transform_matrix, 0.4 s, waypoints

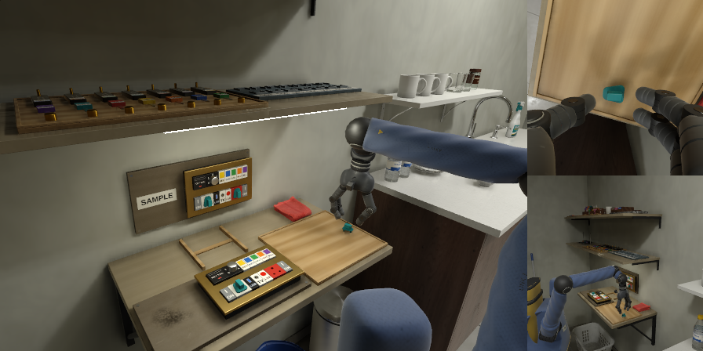R 676 -236 73, 4 4 -100, 73 68 5, 50, tips 0 -37 177, 15 35 178, -15 35 178. Base. Camera -209 233 602, 91 -17 -38, -17 -98 2
matrix: -0.683 0.729 0.039 0.676 0.730 0.682 0.039 -0.236 0.002 0.055 -0.998 0.073; gripper: 0.050; thumb: 0.000 -0.037 0.177; index: 0.015 0.035 0.178; middle: -0.015 0.035 0.178
base: 0.000 0.000 0.000

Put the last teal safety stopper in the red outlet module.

matrix: -0.672 0.740 0.039 0.677 0.741 0.671 0.031 -0.238 -0.003 0.050 -0.999 0.073; thumb: 0.000 -0.036 0.176; index: 0.015 0.036 0.178
